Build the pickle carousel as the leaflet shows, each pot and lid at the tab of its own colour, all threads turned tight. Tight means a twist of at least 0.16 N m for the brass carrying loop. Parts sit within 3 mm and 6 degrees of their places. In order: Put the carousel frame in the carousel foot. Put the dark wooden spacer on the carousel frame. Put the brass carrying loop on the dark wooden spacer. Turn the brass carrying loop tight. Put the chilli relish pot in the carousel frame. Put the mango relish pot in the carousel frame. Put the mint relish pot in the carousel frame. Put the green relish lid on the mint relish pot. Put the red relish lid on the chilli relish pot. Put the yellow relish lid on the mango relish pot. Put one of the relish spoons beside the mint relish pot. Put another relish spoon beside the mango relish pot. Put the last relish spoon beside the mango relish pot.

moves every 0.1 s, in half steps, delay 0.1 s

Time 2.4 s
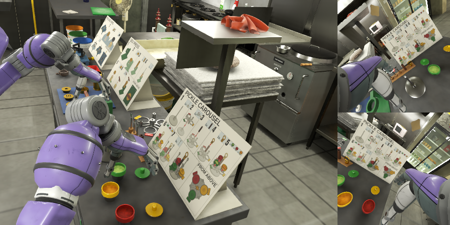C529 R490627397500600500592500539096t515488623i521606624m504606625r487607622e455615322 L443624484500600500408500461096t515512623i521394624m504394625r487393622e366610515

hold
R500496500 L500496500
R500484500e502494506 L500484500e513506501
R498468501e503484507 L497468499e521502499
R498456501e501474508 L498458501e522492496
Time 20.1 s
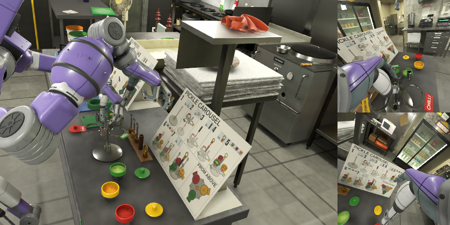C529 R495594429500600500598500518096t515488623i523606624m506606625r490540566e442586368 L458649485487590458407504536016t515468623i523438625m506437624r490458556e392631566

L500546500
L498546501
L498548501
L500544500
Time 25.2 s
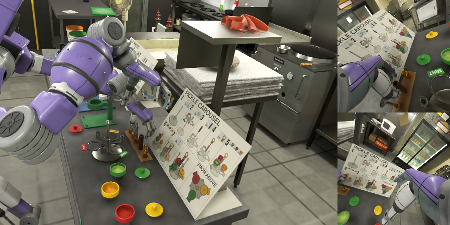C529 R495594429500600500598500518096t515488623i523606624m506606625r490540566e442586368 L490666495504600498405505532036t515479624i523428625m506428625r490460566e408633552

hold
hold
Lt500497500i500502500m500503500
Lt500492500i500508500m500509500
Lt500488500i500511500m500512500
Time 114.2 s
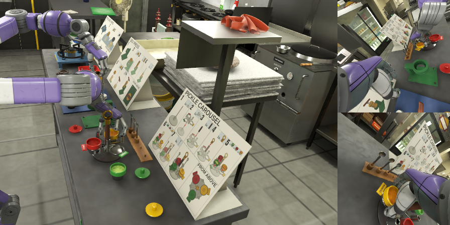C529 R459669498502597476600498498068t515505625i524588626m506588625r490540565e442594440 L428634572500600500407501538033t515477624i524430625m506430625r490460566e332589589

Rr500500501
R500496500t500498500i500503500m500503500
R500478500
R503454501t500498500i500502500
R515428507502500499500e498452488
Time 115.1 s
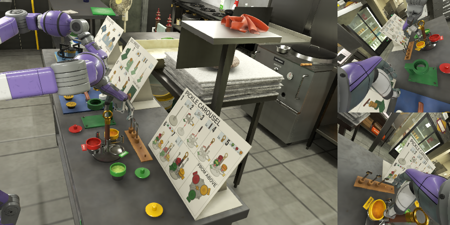C529 R466644501503598482600497500073t515503625i524591626m506591625r490540566e441581436 L428634572500600500407501538033t515477624i524430625m506430625r490460566e332589589

R539402518509498501500
R539404513508496499500
R533418503508496499500
R523444476510496498500
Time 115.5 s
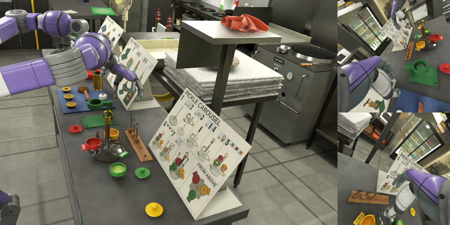C529 R474624504503599488600498502073t515503625i524591626m506591625r490540566e439573434 L428634572500600500407501538033t515477624i524430625m506430625r490460566e332589589

R514474446513496500500
R505504417513496500500
R497522401513494501500
R494532393513494501500
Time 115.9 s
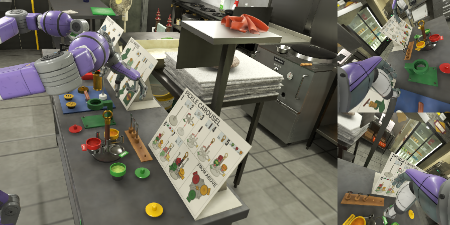C529 R476623488503600497600497505073t515503625i524591626m506591625r490540566e439575413 L428635572500600499408501538033t515477624i524430625m506430625r490460566e332589589

R493532396513496501500
R493534396513496501500
R494534393513494501500e448542378
R494536398513494501500e437542389
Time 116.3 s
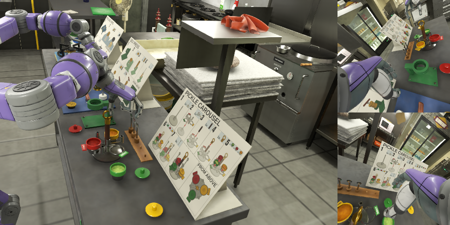C529 R475630466503600508600497509073t515503625i524591626m506591625r490540566e432584386 L428634572500600499408501538033t515477624i524430625m506430625r490460566e332589589

R495542408513496501500e436544402
R496562431511496502500e445542429
R497578458509496501500
R500596478509496501500
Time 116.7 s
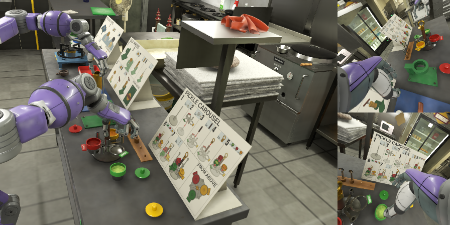C529 R474643451502599516599496512073t515503625i524591626m506591625r490540566e420593370 L428634572501600500407501538033t515477624i524430625m506430625r490460566e332589589

R501604491507496502500
R501598497506498500500
R500580500
R500546500
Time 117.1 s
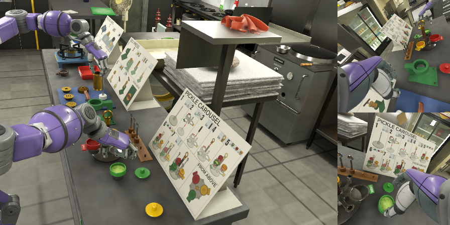C529 R474663450501598521599496514073t515503625i524591626m506591625r490540566e420599369 L428634572500600500407501538033t515477624i524430625m506430625r490460566e332589589

R498514501
hold
R500500500
R500502500
R501518502
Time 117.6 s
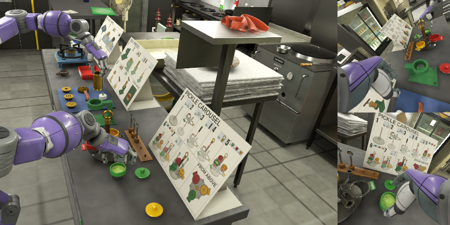C529 R474665450501598521599496514073t515503625i524591626m506591625r490540566e420599369 L428634572500600500407501538033t515477624i524430625m506430625r490460566e332589589

R499536503501500502500
R498544501
R499542498
R500526500
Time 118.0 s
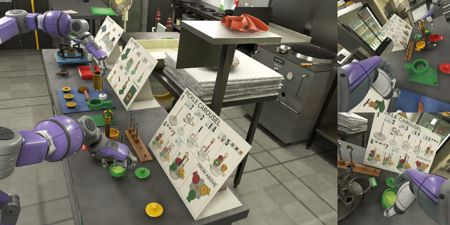C529 R473672451500598521599497514073t515503625i524591626m506591625r490540566e422601371 L428635572500600500407500538033t515477624i524430625m506430625r490460566e332589589

R500510500
hold
hold
Rt500504500i500495500m500494500
Rt500510500i500490500m500489500
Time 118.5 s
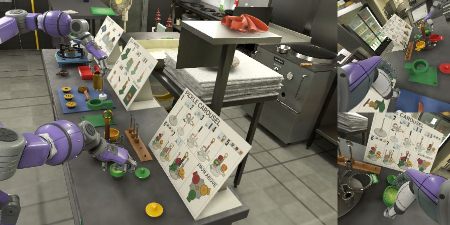C529 R473675451500598521599497514073t515503625i524591626m506591625r490540566e422602371 L428634572500600500408501538033t515477624i524430625m506430625r490460566e332589589

Rt500511500i500489500m500488500
Rt500509500i500495500m500495500
Rt500498500i500495500m500501500
Rt500501500i500499500m500498500
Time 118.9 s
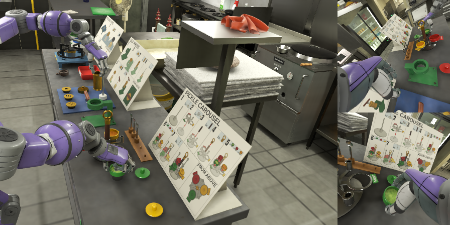C529 R473675451500598521599497514054t515512625i524581626m506581626r490540566e422602371 L428634572500600500407501538033t515477624i524430625m506430625r490460566e332589589

Rt500506499i500497499m500495499r500500498
Rt501512499i499496500m500494499r500500497
Ri499496500
Rt501512499i499493500m500493499r500500497
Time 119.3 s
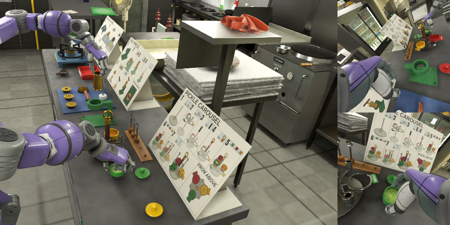C529 R473675451500598521599497514053t515512624i523580626m506580625r490540563e422602371 L428634572500600500407501538033t515477624i524430625m506430625r490460566e332589589

Ri500493499r500500497
Rt500512499
Rr500500497
R500490500
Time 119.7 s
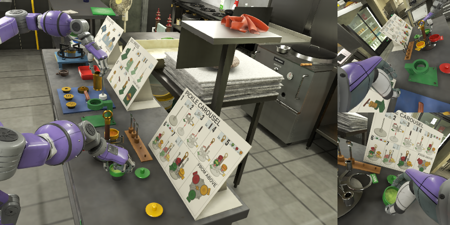C529 R473675451500598521599497514052t515512625i524579625m506579625r490540560e422602371 L428634572500600500407501538033t515477624i524430625m506430625r490460566e332589589

R500474500500498500500
R500450500500492500500r500501498
R500424500500482500500
R500416506500472500500e484476485
